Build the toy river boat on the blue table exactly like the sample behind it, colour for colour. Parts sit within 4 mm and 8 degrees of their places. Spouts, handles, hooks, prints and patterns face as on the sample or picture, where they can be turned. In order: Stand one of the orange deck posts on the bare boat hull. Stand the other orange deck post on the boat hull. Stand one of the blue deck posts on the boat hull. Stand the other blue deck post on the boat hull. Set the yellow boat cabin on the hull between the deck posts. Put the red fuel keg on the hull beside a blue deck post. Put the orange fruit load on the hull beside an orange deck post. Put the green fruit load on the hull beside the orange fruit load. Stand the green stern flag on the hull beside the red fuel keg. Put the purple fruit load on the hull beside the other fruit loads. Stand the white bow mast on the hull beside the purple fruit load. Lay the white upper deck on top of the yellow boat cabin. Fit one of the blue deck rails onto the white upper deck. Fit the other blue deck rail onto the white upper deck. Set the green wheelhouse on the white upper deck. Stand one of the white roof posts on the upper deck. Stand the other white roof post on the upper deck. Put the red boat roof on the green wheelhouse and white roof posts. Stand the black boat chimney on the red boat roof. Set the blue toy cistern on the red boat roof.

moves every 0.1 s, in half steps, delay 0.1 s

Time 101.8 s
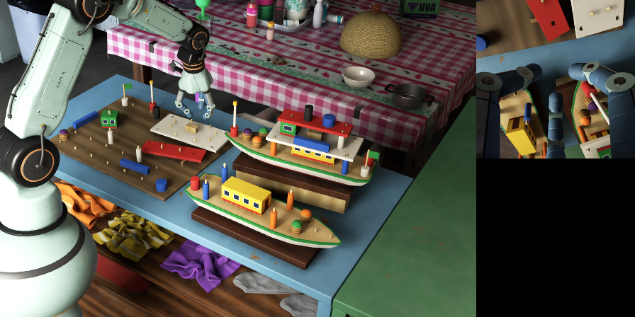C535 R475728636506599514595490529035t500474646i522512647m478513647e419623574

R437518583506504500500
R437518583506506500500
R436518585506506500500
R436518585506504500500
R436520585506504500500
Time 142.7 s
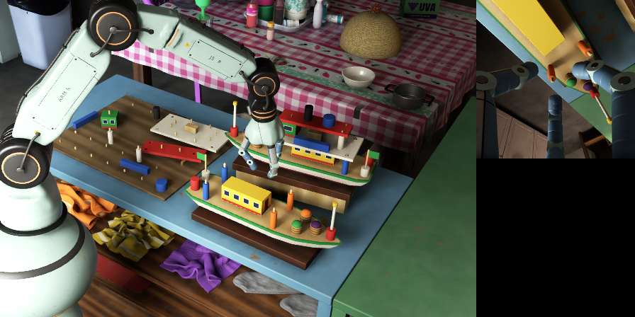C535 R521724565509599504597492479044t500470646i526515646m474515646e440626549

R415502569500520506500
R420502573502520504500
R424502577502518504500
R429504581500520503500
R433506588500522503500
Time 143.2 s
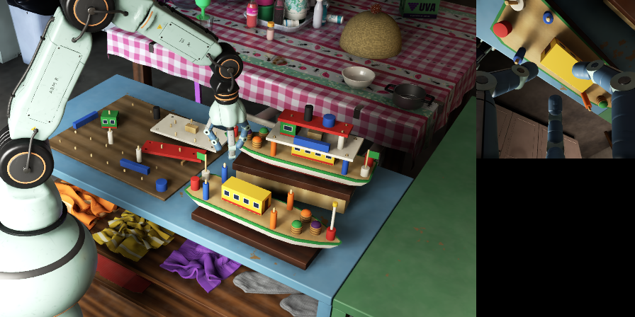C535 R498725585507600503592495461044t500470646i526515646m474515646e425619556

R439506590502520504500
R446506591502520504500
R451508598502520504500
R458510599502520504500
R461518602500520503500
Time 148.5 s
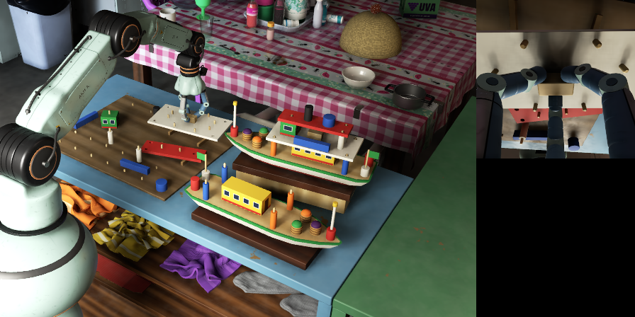C535 R468754675500600501559500419024t500480645i516506645m480511647e427656606

R486400456499474502500
R486402453497472500500
R485414447497466500500
R484432443499464502500
R486444443499464502500
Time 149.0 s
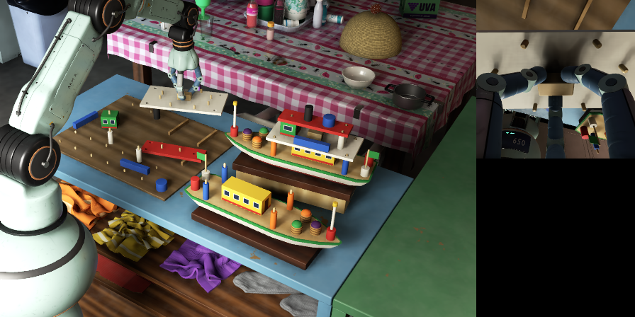C535 R464727662501600501579500439024t500480645i516507645m480511647e421636592

R488448441500462500500
R486454443500462500500
R488452441497462500500
R491458444497462500500
R494464447499462502500
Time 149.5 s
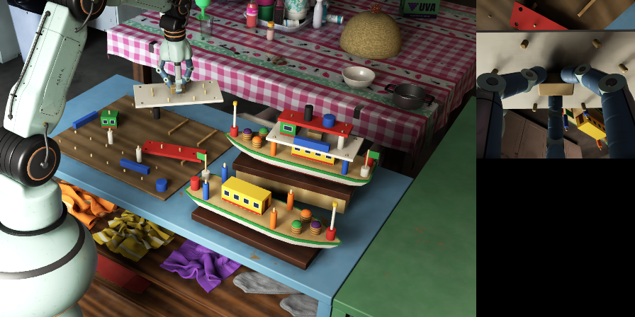C535 R460713646501600501596500470024t500480645i516507645m480511647e414623578

R495476445499462502500
R498486445497462500500
R501498448498462499500
R502504449500462500500
R504508447499462502500
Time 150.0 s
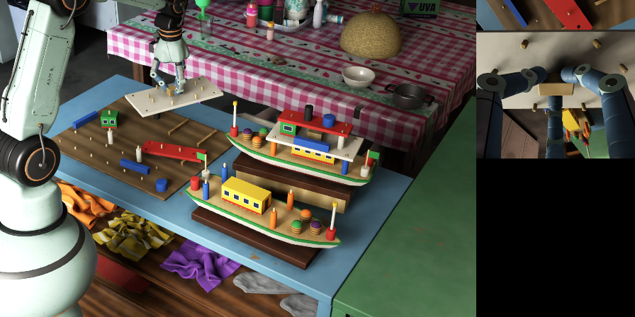C535 R459708631501600501600499507024t500480645i516507645m480511647e409616567

R508510448499464502500
R511510451500462500500
R513510452498462499500
R515510452498462499500
R517512454499462502500
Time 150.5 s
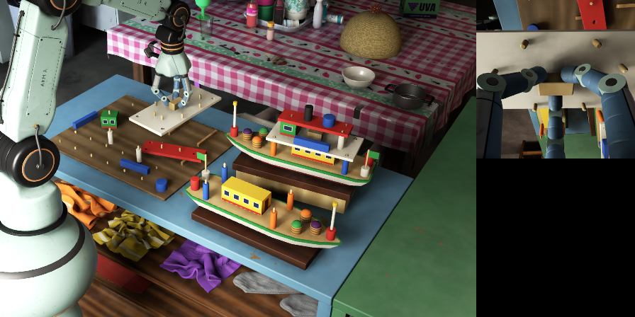C535 R462711617500600501591499542024t500480645i515507645m480511647e406613560

R521512455499462502500i495499498
R524512457498462499500
R526512459498462499500
R529512459500462500500i495500498
R531514458500462500500
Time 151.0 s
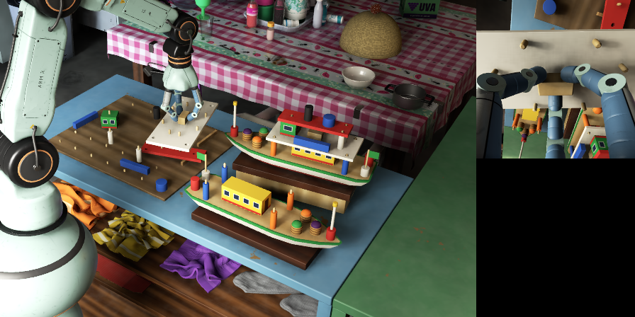C535 R468714605500600501570500572024t500480645i516506645m480511647e407613557

R536514459498462499500
R537514461498462499500
R539514462500462500500
R542516462500462500500
R545516465498462499500
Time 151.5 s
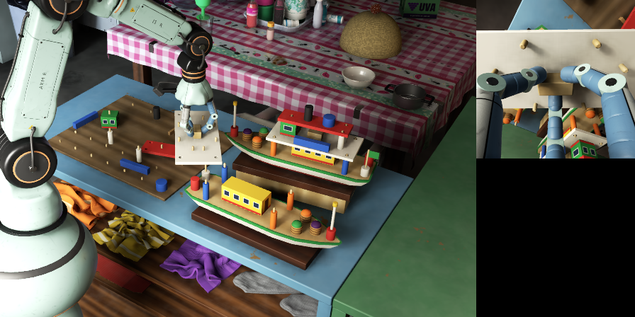C535 R478718594500600501540499592024t500480645i515506645m480511647e412614556

R546516466498462499500i496501499
R546514466500462500500
R546516466500462500500
R550516467498462499500
R552518468498462499500
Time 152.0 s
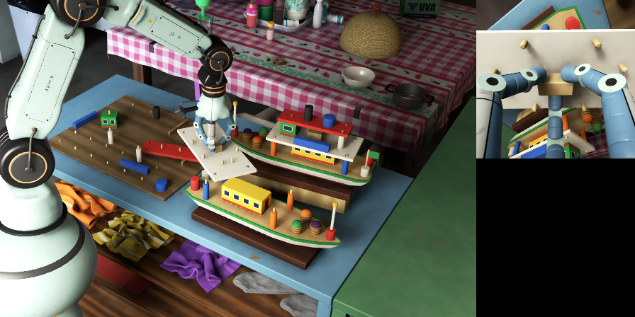C535 R491723584500600501504499600024t500480645i515506645m480511647e421617556

R553520467500462500500
R552522468500464500500
R553524470500464500500
R548526473498468499500
R540530476500472497500
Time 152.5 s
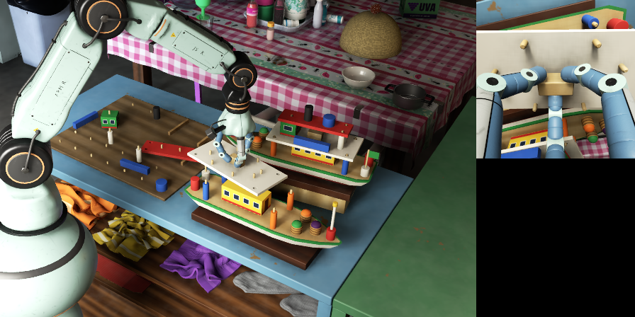C535 R505729575499600500469499595024t500480645i515506645m480511647e434623555

R527530484501480498500
R515530492500488500500
R505520497
Ri495501498
hold
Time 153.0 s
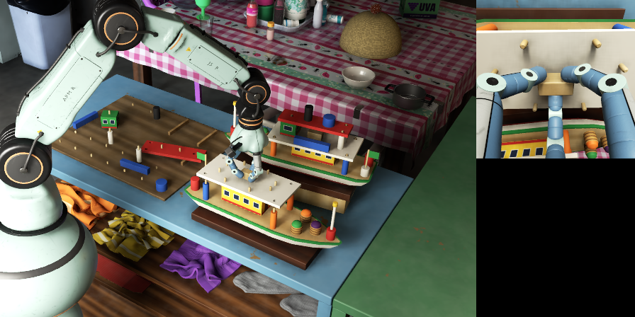C535 R512737572499600500454499589024t500480645i515506645m480511647e441628555

hold
R500500500501500498500
R501504498505502497500i496501499
R500508497507502498500
R498510499
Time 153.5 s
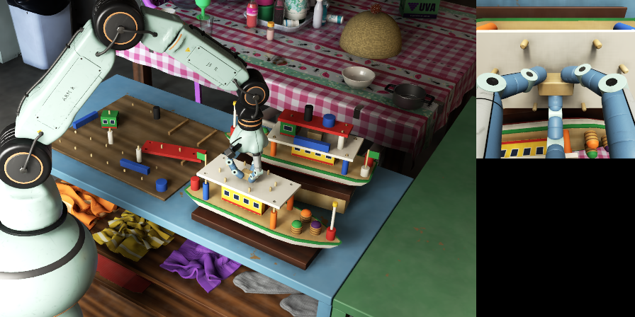C535 R512737572501600502454499589024t500480645i515507645m480511647e441628554

R500508500
R500508503
R500508500
R500510500
R500510500
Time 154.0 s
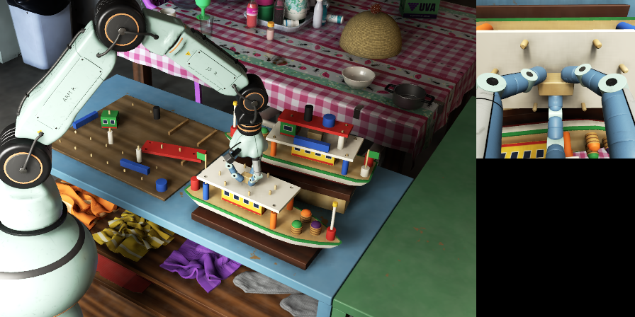C535 R512740572501600504454497589024t500480645i515507645m480511647e442629554

R500508500
R500508500
R500508500
R500506500
hold
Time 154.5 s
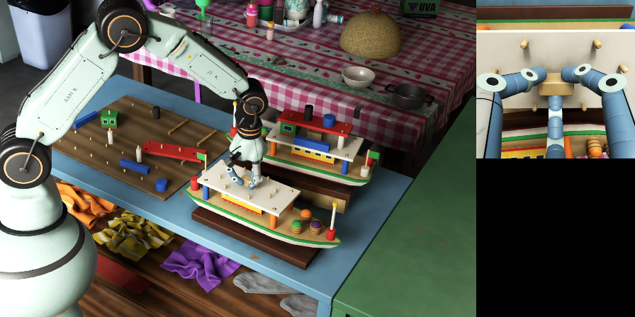C535 R512742572501600504455497589024t500480645i515507645m480511647e443630555

Ri495501499
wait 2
R500502500t500501499i498500499m504498498
Rt500501500i500500499m501500500
Rt500498500i502501500m498501500
Rt500495500i504503500m496502500
Rt500492501i509506501m495503500
Rt500492501i508506501
Rt500496501i506505501
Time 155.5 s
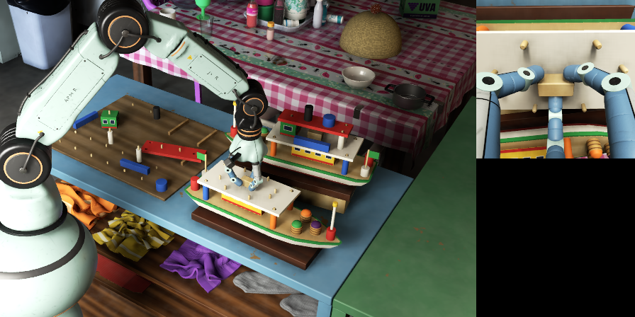C535 R512743572501600504455497589033t500475645i519509645m476513647e443630555

Rm500501500
R499488502
R497468503
R483456517500498500500i498500500m503498499
R458458538500496500500t500504499i494497498m507495497
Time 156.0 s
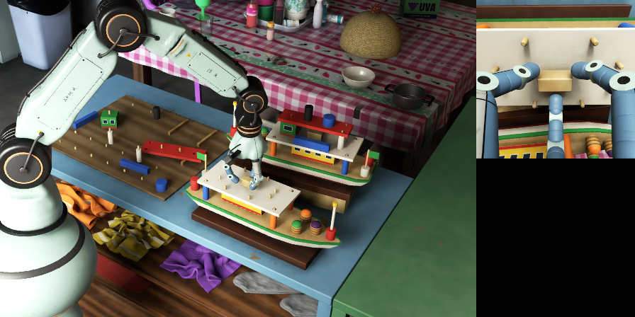C535 R512740572501600504455497589042t500471646i525514646m474515647e441629554

R440466556500494500500t500501500i499500500m502498499
R426478568500492500500t500504499i496498499m505497499
R421486574499492502500t500499501i500500501m499501501
R422492573499492502500t500503499i496498499m504498499
R422494573500492500500t500500501i500500501m500500501
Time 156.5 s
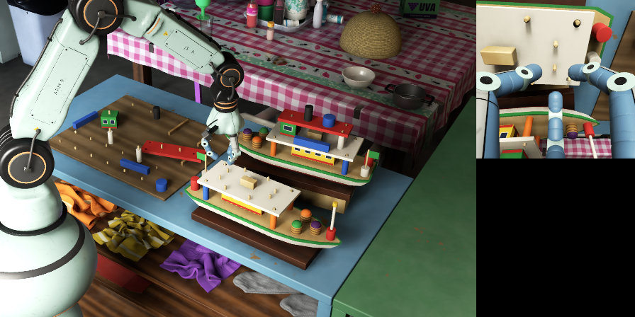C535 R495732587501600503449498586033t500474646i521512645m480512645e428621558

R421494574502492501500i502501501m498501501
R422494573502492501500t500499501
R422498573500492500500
R421506574499492502500
R421514574500492503500
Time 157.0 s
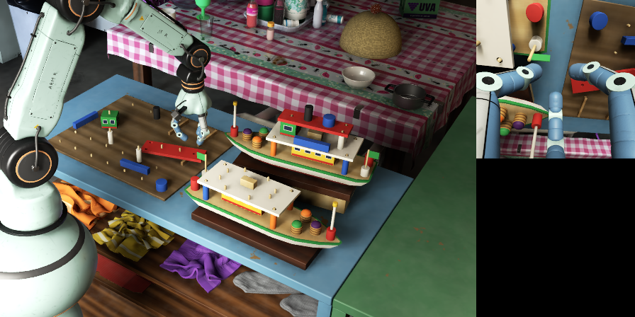C535 R474731607501600502443499582035t500474647i522513646m478512646e417617563

R422520573502492501500
R422520573502492501500
R421522574502492501500
R422522573502492501500
R422524573500492500500
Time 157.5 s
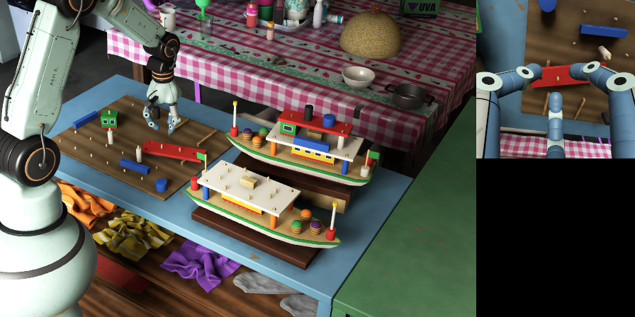C535 R452735627501600502437499578035t500474647i522513646m478513646e411619572

R422524573500492500500
R422524573502492501500
R424524571500494503500
R424524571500492503500
R424526571502492501500
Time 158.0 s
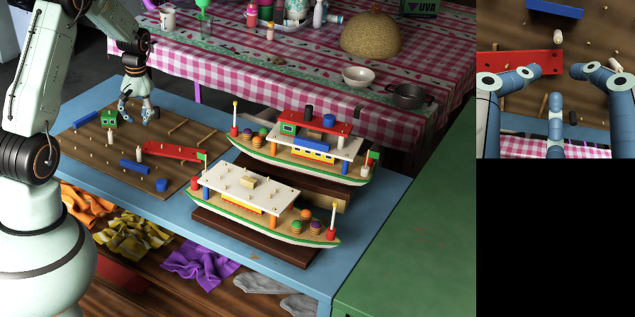C535 R430742647500600501432499573035t500474647i522513646m478513646e406624584

R424526571502492501500
R425528570500492500500
R427528571500492500500
R422528573502492501500
R425528570502494501500
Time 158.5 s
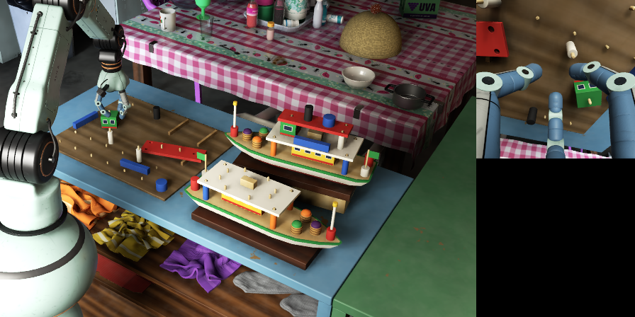C535 R409749667500600500426500567035t500474647i522513646m478513646e399634599

R425530570502494501500
R428530570502492501500
R428532570502492501500
R432534565502492501500
R442536553500494500500
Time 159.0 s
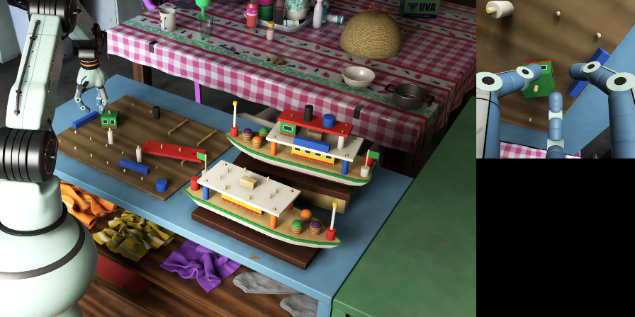C535 R388758687500600500422500562035t500474647i522513646m478513646e389649613

R456534541
R471530527503498500500
R484520515503498500500
R493508508
R499502502
